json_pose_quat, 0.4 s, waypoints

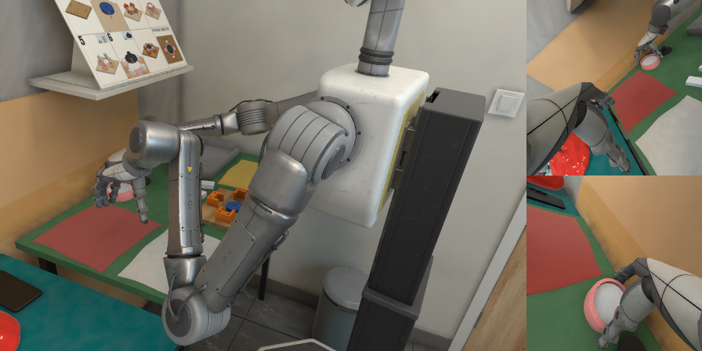R 804 21 32, 0 0 -100, 71 70 1, 104, tips 9 -10 133, 26 112 135, 7 113 135, -11 44 71. L 487 264 196, 0 0 -100, -100 0 0, 104, tips 9 10 133, 25 -112 135, 6 -113 135, -11 -113 131. Base. Camera -118 771 696, 40 -79 -46, -86 -50 10
{"right": {"position": [0.804, 0.021, 0.032], "rotation": [0.000, 0.387, 0.922, 0.003], "gripper": 0.104, "thumb": [0.009, -0.010, 0.133], "index": [0.026, 0.112, 0.135], "middle": [0.007, 0.113, 0.135], "ring": [-0.011, 0.044, 0.071]}, "left": {"position": [0.487, 0.264, 0.196], "rotation": [0.001, 0.707, -0.707, 0.000], "gripper": 0.104, "thumb": [0.009, 0.010, 0.133], "index": [0.025, -0.112, 0.135], "middle": [0.006, -0.113, 0.135], "ring": [-0.011, -0.113, 0.131]}, "base": [0.000, 0.000, 0.000]}

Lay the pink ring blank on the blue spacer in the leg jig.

{"right": {"position": [0.804, 0.021, 0.030], "rotation": [0.001, 0.388, 0.922, 0.003], "gripper": 0.095, "thumb": [0.010, -0.003, 0.134], "index": [0.026, 0.104, 0.136], "middle": [0.007, 0.107, 0.135], "ring": [-0.011, 0.043, 0.070]}, "left": {"rotation": [0.000, 0.707, -0.707, 0.000]}}
